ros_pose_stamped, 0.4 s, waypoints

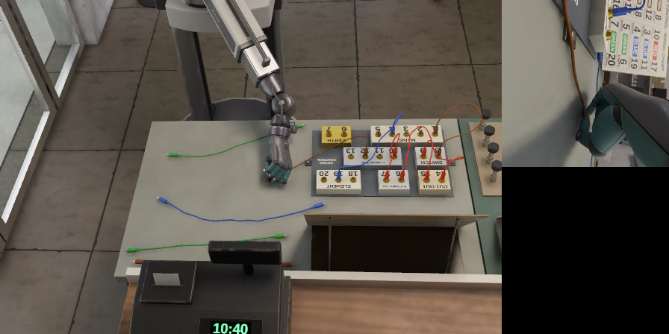R 631 256 0, 44 -58 -69, 80 60 1, 0, tips 18 39 103, 18 63 104, 6 36 85, -9 31 77, -18 32 69. Base. Camera 1809 494 1484, -63 -15 -76, -13 99 -9
pose: {position: {x: 0.6312, y: 0.2563, z: -0.0001}, orientation: {x: 0.412, y: 0.820, z: -0.171, w: 0.357}}
gripper: {position: 0.0000}
thumb: {thumb_x: 0.0177, thumb_y: 0.0389, thumb_z: 0.1030}
index: {index_x: 0.0183, index_y: 0.0629, index_z: 0.1040}
middle: {middle_x: 0.0063, middle_y: 0.0360, middle_z: 0.0854}
ring: {ring_x: -0.0085, ring_y: 0.0309, ring_z: 0.0769}
little: {little_x: -0.0183, little_y: 0.0320, little_z: 0.0692}
base: {forward: 0.0000, left: 0.0000, turn_left: 0.000}

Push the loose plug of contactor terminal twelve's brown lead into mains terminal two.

pose: {position: {x: 0.6211, y: 0.2760, z: 0.0695}, orientation: {x: 0.448, y: 0.825, z: -0.109, w: 0.326}}
gripper: {position: 0.0006}
thumb: {thumb_x: 0.0180, thumb_y: 0.0421, thumb_z: 0.1015}
index: {index_x: 0.0186, index_y: 0.0593, index_z: 0.1029}
middle: {middle_x: 0.0063, middle_y: 0.0331, middle_z: 0.0786}
ring: {ring_x: -0.0083, ring_y: 0.0293, ring_z: 0.0706}
little: {little_x: -0.0159, little_y: 0.0302, little_z: 0.0624}
base: {forward: 0.0001, left: 0.0001, turn_left: 0.000}
